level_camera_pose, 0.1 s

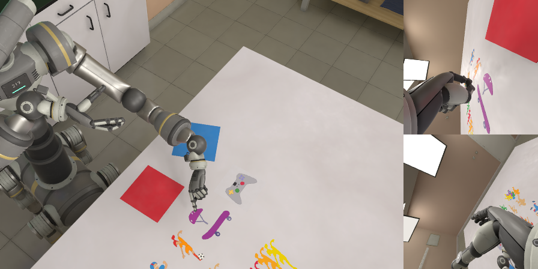R -214 816 665, 85 -12 51, 51 38 -77, 81, tips 13 -10 103, 18 89 104, 3 90 105, -11 90 102, -24 88 86. L 40 1345 657, 49 74 -45, 50 18 85, 0, tips 28 -65 79, 24 -89 104, 4 -34 53, -8 -31 50, -18 -31 46. Camera 1397, 2 82 58, 100 -2 0
R447704416585488551551538423081t500500500i500500500m500500500r500500500l500500500 L510836414549574455550518585000t500500500i500500500m500500500r500500500l500500500

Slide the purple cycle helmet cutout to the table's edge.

L510837414550574455550518585000i500497498l500500501
